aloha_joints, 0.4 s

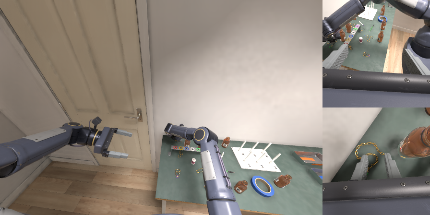R joints 4 79 20 55 95 -64 109, 680 -208 827, 27 -46 -85, -87 -50 0, 32. L joints -1 9 -16 110 48 81 64, 378 130 1187, 0 -92 -40, -100 -3 7, 110. Torso joints 577. Base. Camera 61 -5 1608, 82 -5 -57, -6 -100 0
[-0.025, 0.151, -0.278, 1.920, 0.830, 1.412, 1.110, 1.00, 0.066, 1.379, 0.351, 0.956, 1.662, -1.117, 1.903, 0.29, 0.577, 0.000, 0.000, 0.000]

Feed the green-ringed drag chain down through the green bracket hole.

[-0.025, 0.152, -0.278, 1.919, 0.831, 1.412, 1.111, 1.00, 0.068, 1.399, 0.348, 0.941, 1.658, -1.108, 1.904, 0.29, 0.577, 0.000, 0.000, 0.000]
